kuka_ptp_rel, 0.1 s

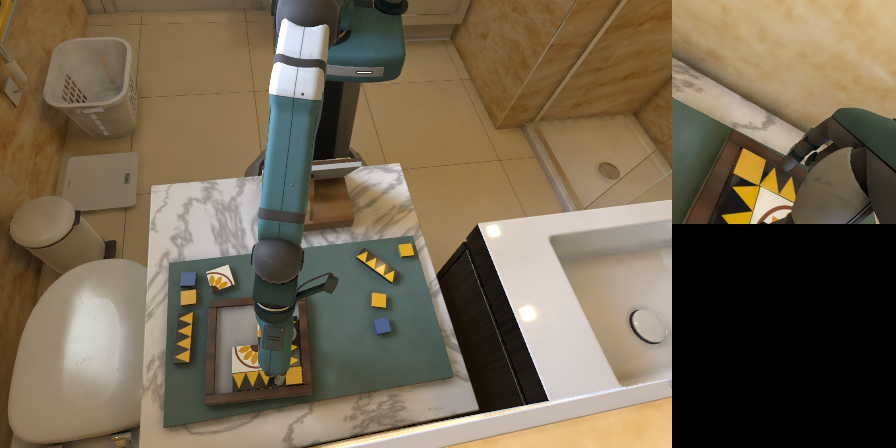R joints 5 63 62 22 2, 791 -43 66, -6 3 -100, 99 -11 -6, 38, tips 15 10 124, 15 84 125, 6 43 71. Torso joints 571. Base. Camera 936 -12 822, -49 7 -87, -1 100 9

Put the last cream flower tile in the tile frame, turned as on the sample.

PTP_REL {A1 1.13, A2 -2.30, A3 4.57, A4 -2.50, A5 2.91}
GRIP(38.5)
